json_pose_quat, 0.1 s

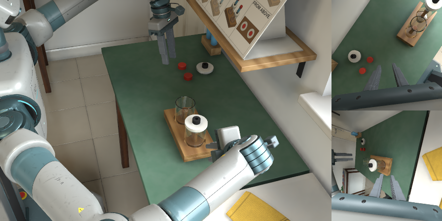R 580 -344 944, 0 71 -71, 1 -71 -71, 26. L 598 146 940, 13 -14 -98, -73 -68 1, 41. Base. Camera 251 -992 1720, 21 72 -66, 96 -27 1
{"right": {"position": [0.580, -0.344, 0.944], "rotation": [0.383, -0.924, -0.004, 0.000], "gripper": 0.026}, "left": {"position": [0.598, 0.146, 0.940], "rotation": [0.041, 0.914, -0.395, 0.087], "gripper": 0.041}, "base": [0.000, 0.000, 0.000]}

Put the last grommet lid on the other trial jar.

{"left": {"position": [0.614, 0.206, 0.931], "rotation": [0.055, 0.885, -0.449, 0.107]}}
